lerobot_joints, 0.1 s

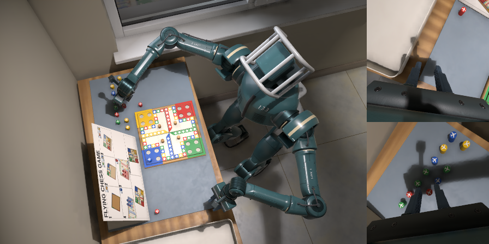R joints 112 53 -122 76 -96 77 86, 560 -468 86, 16 -34 -93, -90 -44 0, 30. L joints 88 58 -81 112 -105 78 44, 510 233 111, 42 -9 -90, -18 -98 1, 32. Torso joints 247. Base. Camera 734 369 1576, -22 -33 -92, -81 59 -2
{"right_j1.pos": 112.1, "right_j2.pos": 53.4, "right_j3.pos": -122.4, "right_j4.pos": 76.0, "right_j5.pos": -96.1, "right_j6.pos": 77.2, "right_j7.pos": 86.2, "right_grip.pos": 27, "left_j1.pos": 88.0, "left_j2.pos": 57.9, "left_j3.pos": -80.7, "left_j4.pos": 111.9, "left_j5.pos": -105.3, "left_j6.pos": 78.3, "left_j7.pos": 44.5, "left_grip.pos": 29, "t1.pos": 247.4, "forward.pos": 0.0, "left.pos": 0.0, "turn_left.pos": 0.0}

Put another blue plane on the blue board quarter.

{"right_j1.pos": 110.0, "right_j2.pos": 53.6, "right_j3.pos": -122.2, "right_j4.pos": 65.1, "right_j5.pos": -94.6, "right_j6.pos": 80.2, "right_j7.pos": 88.9, "right_grip.pos": 27, "left_j1.pos": 88.0, "left_j2.pos": 57.9, "left_j3.pos": -80.7, "left_j4.pos": 111.9, "left_j5.pos": -105.3, "left_j6.pos": 78.4, "left_j7.pos": 44.5, "left_grip.pos": 29, "t1.pos": 247.4, "forward.pos": 0.0, "left.pos": -0.1, "turn_left.pos": 0.0}
